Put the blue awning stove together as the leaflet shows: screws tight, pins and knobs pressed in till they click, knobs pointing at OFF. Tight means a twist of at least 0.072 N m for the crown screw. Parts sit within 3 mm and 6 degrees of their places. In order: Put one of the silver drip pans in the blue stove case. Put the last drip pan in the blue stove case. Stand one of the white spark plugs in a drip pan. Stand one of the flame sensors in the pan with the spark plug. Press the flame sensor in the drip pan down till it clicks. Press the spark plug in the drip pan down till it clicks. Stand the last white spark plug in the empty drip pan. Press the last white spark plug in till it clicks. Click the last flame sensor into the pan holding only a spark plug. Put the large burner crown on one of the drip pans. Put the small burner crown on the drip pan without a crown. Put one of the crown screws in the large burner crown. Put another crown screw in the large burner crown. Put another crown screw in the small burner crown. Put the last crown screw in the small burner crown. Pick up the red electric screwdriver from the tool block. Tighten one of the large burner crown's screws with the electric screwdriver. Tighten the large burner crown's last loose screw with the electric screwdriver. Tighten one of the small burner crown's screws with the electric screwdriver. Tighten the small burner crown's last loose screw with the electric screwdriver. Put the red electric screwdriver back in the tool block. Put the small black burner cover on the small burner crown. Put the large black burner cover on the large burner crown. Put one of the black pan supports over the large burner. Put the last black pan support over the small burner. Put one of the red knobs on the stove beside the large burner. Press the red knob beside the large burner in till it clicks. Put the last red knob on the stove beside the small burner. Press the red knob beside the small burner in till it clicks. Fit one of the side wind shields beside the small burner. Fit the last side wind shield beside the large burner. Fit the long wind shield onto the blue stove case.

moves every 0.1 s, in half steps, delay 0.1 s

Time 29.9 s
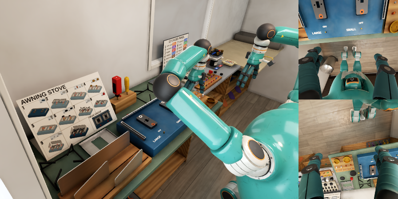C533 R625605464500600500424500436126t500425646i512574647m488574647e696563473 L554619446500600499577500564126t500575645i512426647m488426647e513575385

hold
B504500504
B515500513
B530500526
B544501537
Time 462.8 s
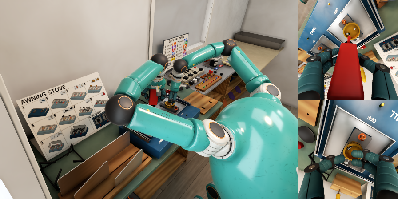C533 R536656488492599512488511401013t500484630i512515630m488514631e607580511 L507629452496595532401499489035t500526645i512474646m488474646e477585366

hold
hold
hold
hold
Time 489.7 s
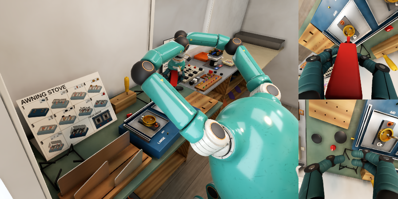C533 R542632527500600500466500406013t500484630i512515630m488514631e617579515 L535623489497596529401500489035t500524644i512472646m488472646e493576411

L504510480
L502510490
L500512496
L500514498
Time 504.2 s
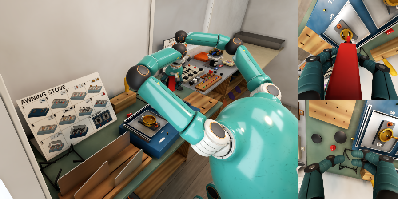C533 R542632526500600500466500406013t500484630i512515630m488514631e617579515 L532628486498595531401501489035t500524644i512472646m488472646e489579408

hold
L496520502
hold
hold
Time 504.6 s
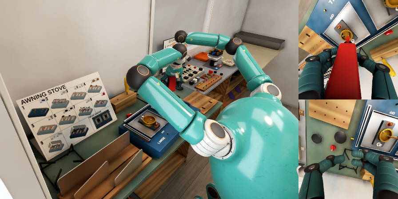C533 R542632526500600500466500406013t500484630i512515630m488514631e617579515 L532628486497595531401501488035t500524644i512471646m488472646e489579407

hold
hold
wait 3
L498514500
L498506500498502500500
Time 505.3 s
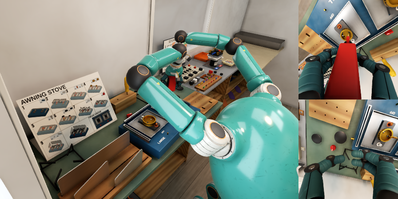C533 R542632526500600500466500406013t500484630i512515630m488514631e617579515 L532628486497595531401501488035t500524644i512471646m488472646e489579408

L498500500498498500500
L500494500498494500500
L504486504500498502500
L510476510502504502500
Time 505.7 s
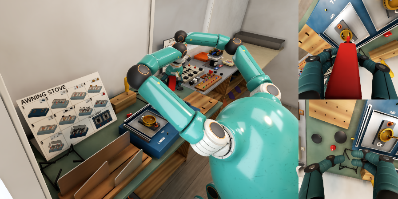C533 R542632526500600500466500406013t500484630i512515630m488514631e617579515 L532627487496595529401501484035t500524644i512472646m488472646e490578408

L516472514500508500500
L518478514500508500500
L512488510500506500500
hold
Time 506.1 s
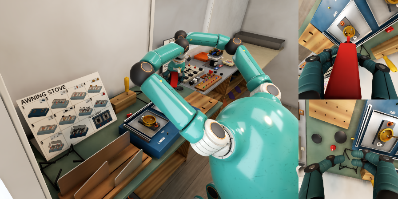C533 R542632526500600500466500406013t500484630i512515630m488514631e617579515 L535623489497595530401501489035t500524644i512472646m488472646e493577411

hold
hold
hold
L514504498
L526510498
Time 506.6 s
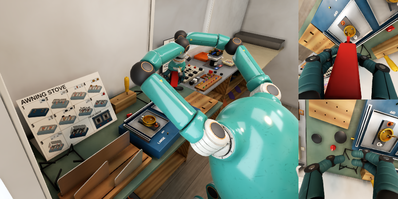C533 R542632526500600500466500406013t500484630i512515630m488514631e617579515 L536623489498595530401501489035t500524644i512472646m488472646e493577411

L522512498
L508514500e504498502
L500510500
L500504502
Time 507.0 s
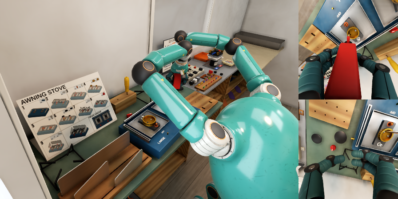C533 R542633526500600500466500406013t500484630i512515630m488514631e617579515 L539627489497595530401501490035t500524644i512472646m488472646e494576413

L500500504
L500500504
L498498504
L498498504
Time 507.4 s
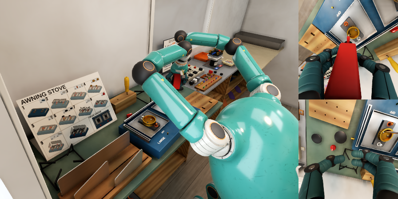C533 R542632526500600500466500406013t500484630i512515630m488514631e617579515 L539627490498595530401501490035t500524644i512472646m488472646e494577413

L498498506
L498500506
L496500504
L496500502
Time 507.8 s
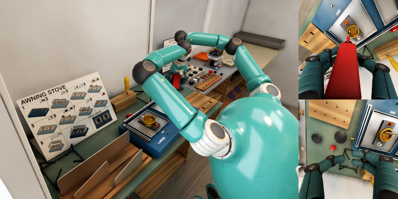C533 R542632526500600500466500406013t500484630i512515630m488514631e617579515 L539627491498595530401501490035t500524644i512472646m488472646e494577414

L496500504
L498498504
hold
L500498500
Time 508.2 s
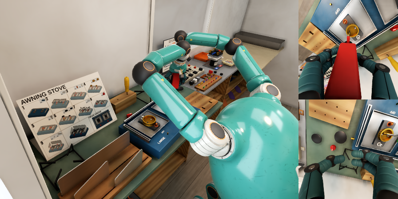C533 R542632526500600500466500406013t500484630i512515630m488514631e617579515 L538627492498595530401501490035t500524644i512472646m488472646e494577414

hold
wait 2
L500490498
L498484498
L492482492
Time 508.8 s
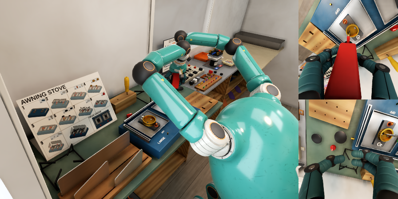C533 R542632526500600500466500406013t500484630i512515630m488514631e617579515 L538627492498595530401501490035t500524644i512472646m488472646e494577414

L486488488
L490492490
L496498496
Lt500466484m500531489
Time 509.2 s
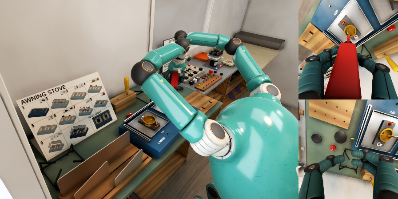C533 R542632526500600500466500406013t500484630i512515630m488514631e617579515 L536624490498595530401501490035t500524644i512472646m488472646e493577412

L500498500
hold
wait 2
L500506500
L502512502
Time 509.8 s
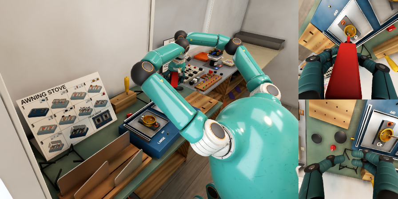C533 R542632526500600500466500406013t500484630i512515630m488514631e617579515 L536624490498595530401501490035t500524644i512472646m488472646e493577412

L502514502
L502512500
L502508500
L502502500
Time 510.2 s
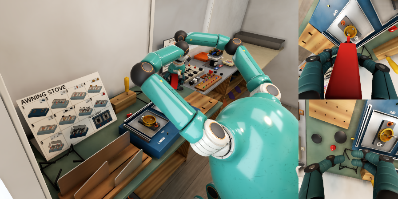C533 R542632526500600500466500406013t500484630i512515630m488514631e617579515 L536628490498595530401501490035t500524644i512472646m488472646e493578412

L504500500
L506498500
hold
L504496500
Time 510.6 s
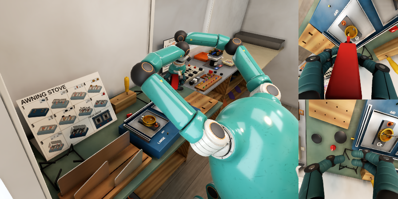C533 R542632526500600500466500406013t500484630i512515630m488514631e617579515 L537628491498595530401501490035t500524644i512472646m488472646e493578413

L504498500
L504498500
L504498500
L504498500
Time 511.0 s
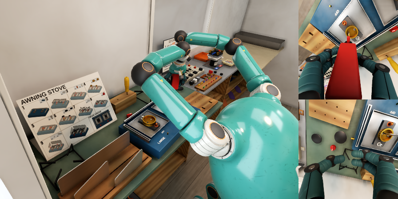C533 R542632526500600500466500406013t500484630i512515630m488514631e617579515 L538628491498595530401501490035t500524644i512472646m488472646e494578413

L504496500
L502492500
L500488500
L498484498
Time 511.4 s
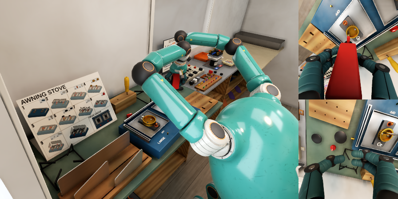C533 R542632526500600500466500406013t500484630i512515630m488514631e617579515 L538627491498595530401501490035t500524644i512472646m488472646e494577414

L492482496
L486484496
L488492496
hold
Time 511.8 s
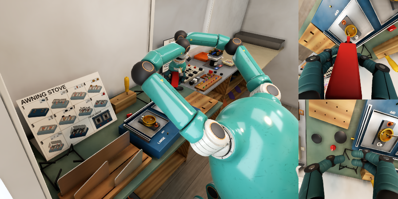C533 R542632526500600500466500406013t500484630i512515630m488514631e617579515 L536624490498595530401501490035t500524644i512472646m488472646e494577412

hold
hold
L500498500
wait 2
L510502504
L516506506
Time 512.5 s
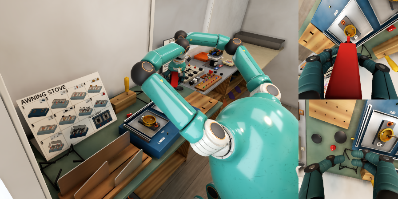C533 R542632526500600500466500406013t500484630i512515630m488514631e617579515 L536624490498595530401501490035t500524644i512472646m488472646e493577412

L512510504
L504510500
L500506500
L498502502
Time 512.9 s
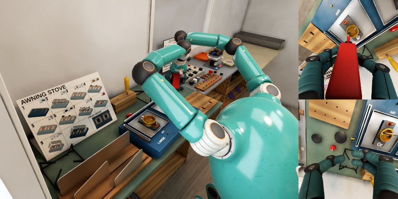C533 R542632526500600500466500406013t500484630i512515630m488514631e617579515 L538626491498595530401501490035t500524644i512472646m488472646e494577414

L498498504
L498498504
L498498504
L498498504
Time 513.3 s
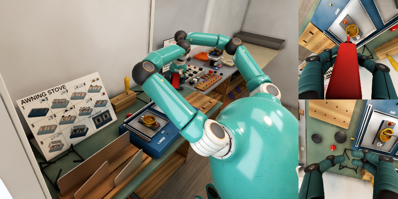C533 R542632526500600500466500406013t500484630i512515630m488514631e617579515 L538627492498595530401501490035t500524644i512472646m488472646e494578414

L498496504
L498496502
L498498502
L496498502
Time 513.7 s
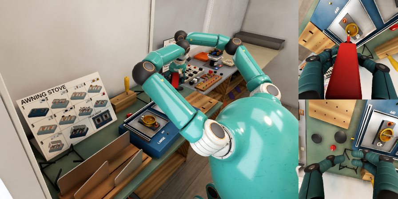C533 R542632526500600500466500406013t500484630i512515630m488514631e617579515 L537626493498595530401501490035t500524644i512472646m488472646e494578414

L496498502
L496498502
L496498500
L496498500
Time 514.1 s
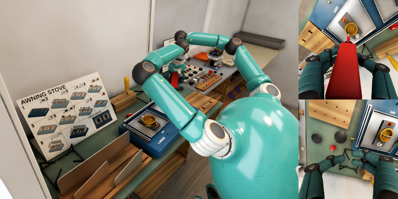C533 R542632526500600500466500406013t500484630i512515630m488514631e617579515 L536626493498595530401501490035t500524644i512472646m488472646e494578414

L496498500
L496496500
L498492498
L500486494
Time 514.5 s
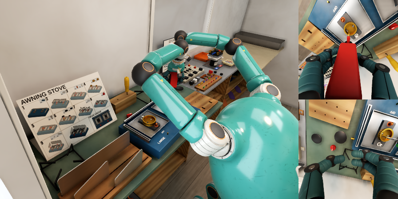C533 R542632526500600500466500406013t500484630i512515630m488514631e617579515 L535626493498595530401501490035t500524644i512472646m488472646e494578414

L498484486
L496486480
L498492486
hold
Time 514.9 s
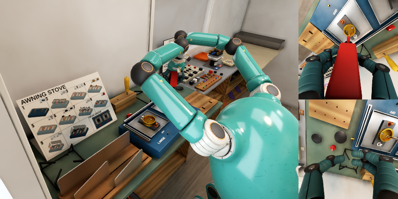C533 R542632526500600500466500406013t500484630i512515630m488514631e617579515 L535624490498595530401501490035t500524644i512472646m488472646e493577412

hold
L500498500
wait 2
L512500504
L522502510
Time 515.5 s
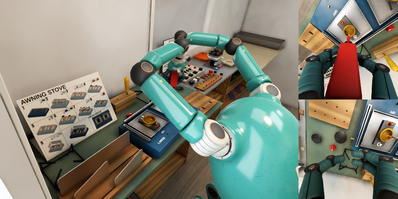C533 R542632526500600500466500406013t500484630i512515630m488514631e617579515 L535624490498595530401501490035t500524644i512472646m488472646e493577412

L522504510
L514506506
L506508502
L502510500
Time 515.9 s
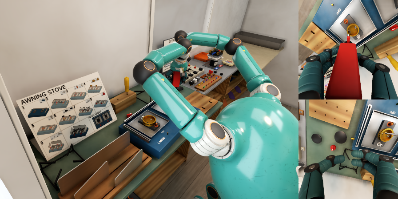C533 R542632527500600500466500406013t500484630i512515630m488514631e617579515 L539625492498595530401501490035t500524644i512472646m488472646e495577415

L500508500e500498498
L500508500e500496498
L500502498
L500500496
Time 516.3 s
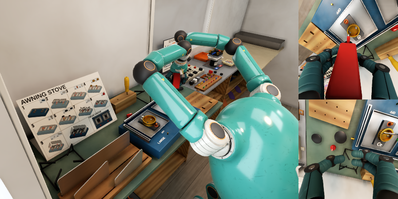C533 R542632526500600500466500406013t500484630i512515630m488514631e617579515 L539627492498595530401501490035t500524644i512472646m488472646e495577415

L500494496
L500490496
L498486496
L498484494
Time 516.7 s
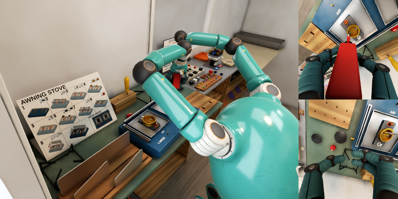C533 R542632526500600500466500406013t500484630i512515630m488514631e617579515 L539627491498595530401501490035t500524644i512472646m488472646e495577414

L494484488
L490486482
L492492486
hold
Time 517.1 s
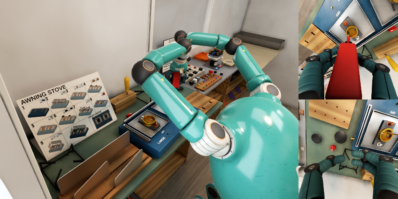C533 R542632526500600500466500406013t500484630i512515630m488514631e617579515 L538624489498595530401501490035t500524644i512472646m488472646e494576412

hold
hold
hold
L506500510
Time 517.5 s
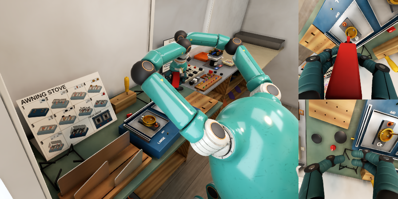C533 R542632526500600500466500406013t500484630i512515630m488514631e617579515 L537624488498595530401501490035t500524644i512472646m488472646e493576411

L510502520
L510506520
L506506512
L502506504
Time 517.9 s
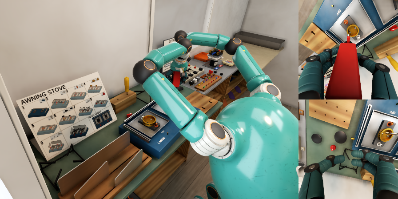C533 R542632527500600500466500406013t500484630i512515630m488514631e617579515 L539625492498595530401501490035t500524644i512472646m488472646e495576414

L500508500
L500508498
L500506500
L502504500
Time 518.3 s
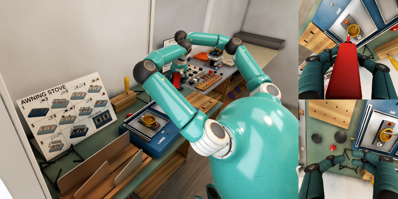C533 R542632526500600500466500406013t500484630i512515630m488514631e617579515 L539627492498595530401501490035t500524644i512472646m488472646e495577415

hold
L500498498
hold
L498498496
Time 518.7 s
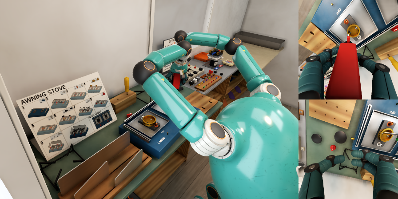C533 R542632526500600500466500406013t500484630i512515630m488514631e617579515 L539627492498595530401501490035t500524644i512472646m488472646e495577415

L500498496
hold
L500498498
hold
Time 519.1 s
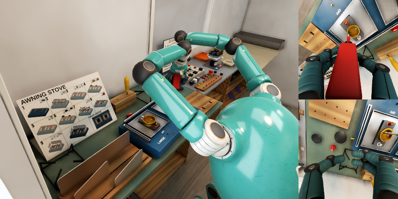C533 R542632526500600500466500406013t500484630i512515630m488514631e617579515 L539627492498595530401501490035t500524644i512472646m488472646e495577414

hold
hold
L500498500
hold
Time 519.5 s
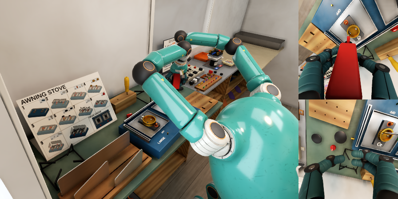C533 R542632526500600500466500406013t500484630i512515630m488514631e617579515 L539627491498595530401501490035t500524644i512472646m488472646e494577414

L500498498
hold
L498498498
L498498498
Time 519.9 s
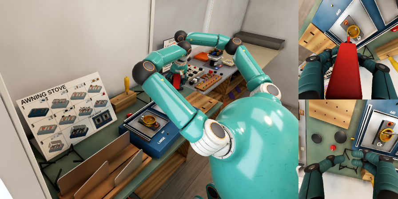C533 R542632526500600500466500406013t500484630i512515630m488514631e617579515 L539627491498595530401501490035t500524644i512472646m488472646e494577414

hold
L498498498
hold
hold
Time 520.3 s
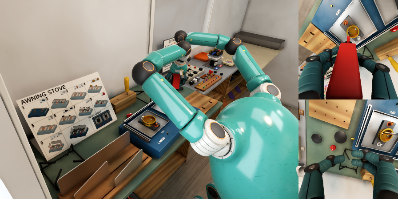C533 R542632526500600500466500406013t500484630i512515630m488514631e617579515 L539627491498595530401501490035t500524644i512472646m488472646e494577414

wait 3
L502500502
hold
L502502502
hold
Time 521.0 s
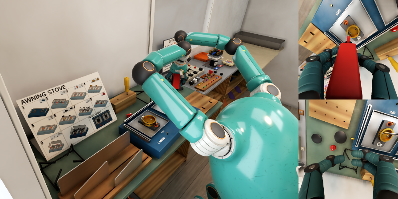C533 R542632526500600500466500406013t500484630i512515630m488514631e617579515 L539627491498595530401501490035t500524644i512472646m488472646e494577414

L502500500
L502498500
hold
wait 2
L500492500
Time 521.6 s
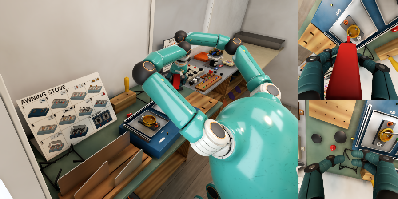C533 R542632526500600500466500406013t500484630i512515630m488514631e617579515 L539628491498595530401501490035t500524644i512472646m488472646e494577414

L500486500
L502486494
L502492488
L502496484
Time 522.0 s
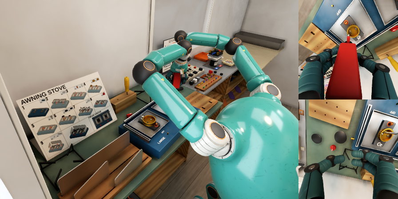C533 R542632526500600500466500406013t500484630i512515630m488514631e617579515 L539626491498595530401501490035t500524644i512472646m488472646e495577414

L502498486
L500502490
L500506496
L500508500
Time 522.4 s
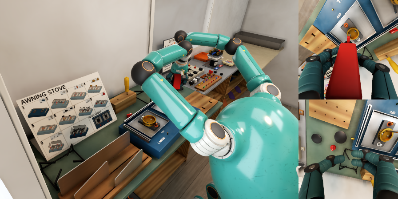C533 R542632526500600500466500406013t500484630i512515630m488514631e617579515 L539626488498595530401501490035t500524644i512472646m488472646e494576412

L500508500
hold
hold
L500498500
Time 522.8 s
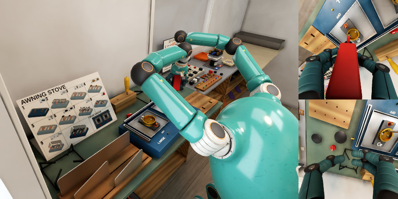C533 R542632526500600500466500406013t500484630i512515630m488514631e617579515 L539628488498595530401501490035t500524644i512472646m488472646e493577412

L500498502
L498498504
L498498504
L498498504
hold
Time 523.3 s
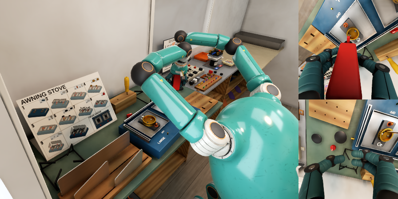C533 R542632526500600500466500406013t500484630i512515630m488514631e617579515 L539628489498595530401501490035t500524644i512472646m488472646e493577413

L498498502
L498498504
L498498504
L498498504
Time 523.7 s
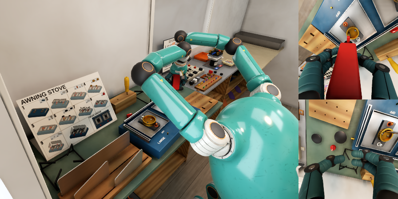C533 R542632526500600500466500406013t500484630i512515630m488514631e617579515 L538628490498595530401501490035t500524644i512472646m488472646e494578413

hold
hold
hold
hold
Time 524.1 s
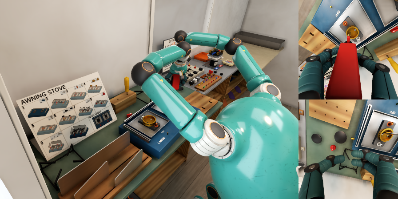C533 R542632526500600500466500406013t500484630i512515630m488514631e617579515 L538628490498595530401501490035t500524644i512472646m488472646e494578413

hold
L500498502
L502498504
L502498506
L500498506
L500498506
